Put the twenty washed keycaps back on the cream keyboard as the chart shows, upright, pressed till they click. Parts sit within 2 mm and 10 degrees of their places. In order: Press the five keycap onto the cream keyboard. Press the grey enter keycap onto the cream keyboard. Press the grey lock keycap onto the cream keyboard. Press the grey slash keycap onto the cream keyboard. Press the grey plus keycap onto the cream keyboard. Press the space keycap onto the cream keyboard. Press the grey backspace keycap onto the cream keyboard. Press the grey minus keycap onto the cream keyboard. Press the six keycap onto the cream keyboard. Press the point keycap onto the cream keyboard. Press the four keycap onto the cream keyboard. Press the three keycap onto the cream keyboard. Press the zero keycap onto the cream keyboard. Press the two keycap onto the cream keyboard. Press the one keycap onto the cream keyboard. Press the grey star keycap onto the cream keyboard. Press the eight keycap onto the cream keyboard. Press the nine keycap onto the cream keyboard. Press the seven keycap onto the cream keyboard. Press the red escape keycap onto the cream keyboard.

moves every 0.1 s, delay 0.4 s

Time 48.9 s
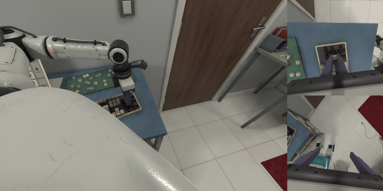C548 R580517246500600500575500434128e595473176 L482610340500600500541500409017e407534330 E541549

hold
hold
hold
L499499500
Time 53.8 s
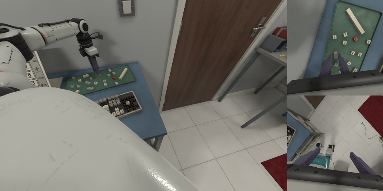C548 R580517246500600500575500434128e595473176 L425609402500600500570500429025e406533329 E541549

L500510500
L500508500
L500505500
L500503500500500500484
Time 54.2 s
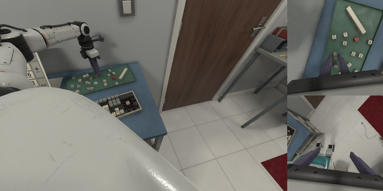C548 R580517246500600500575500434128e595473176 L426614401500600500570500429025e406534330 E541549

hold
hold
hold
hold
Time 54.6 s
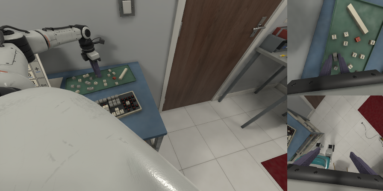C548 R580517246500600500575500434128e595473176 L426616401500600500571500429025e407535330 E541549

hold
L500499500
L500490500
L501479499500499500500
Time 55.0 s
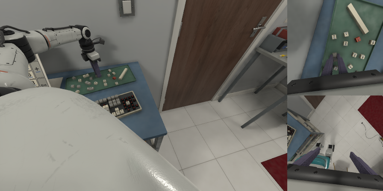C548 R580517246500600500575500434128e595473176 L426616401500600500571500429017e407535330 E541549

L506474495500495500500
L512475489500490500500
L523478478499486500500
L532482468499482500500
L539489463499480500500
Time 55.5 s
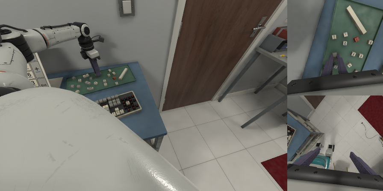C548 R580517246500600500575500434128e595473176 L426610401500600501572500430017e405533328 E541549

L542495460499479499500
L543499459499479499500
L544500458499479499500
L544501457499479499500
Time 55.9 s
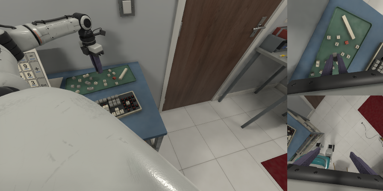C548 R580517246500600500575500434128e595473176 L438601390499600501586501449017e400532324 E541549

L544501457499479499500
L544501458498479499500
L544501458498479499500
Re500500500 L544501458499479499500e521499517
